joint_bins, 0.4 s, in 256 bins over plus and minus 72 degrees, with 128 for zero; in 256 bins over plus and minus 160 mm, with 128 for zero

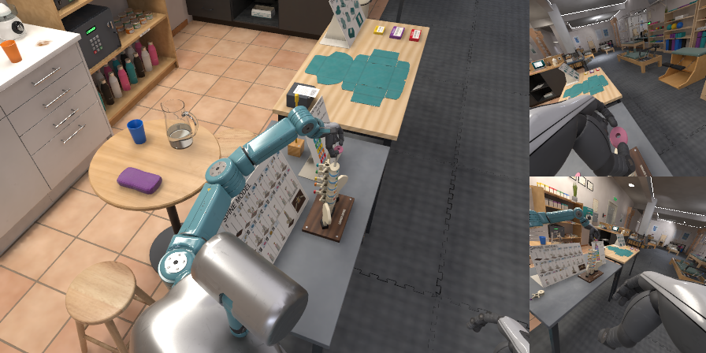R joints 109 71 -69 90 126 -80 -2, 491 -310 1118, -21 43 -88, 81 58 9, 53, tips 15 12 125, 24 81 125, 6 81 125. L joints 108 38 -69 55 70 -70 52, 740 326 1087, 20 -40 -90, -88 -47 1, 20, tips 17 -22 107, 17 -70 108, 6 -44 63. Torso joints 221. Base. Camera -53 -325 1988, 42 57 -71, 78 -62 -4

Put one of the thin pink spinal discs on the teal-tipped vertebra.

128 128 128 128 128 128 128 142 128 128 128 128 128 128 128 128 128 128 124 129 116 128 130 121 12 128 128 128 128 128 128 128 128 128 128 128 128 128
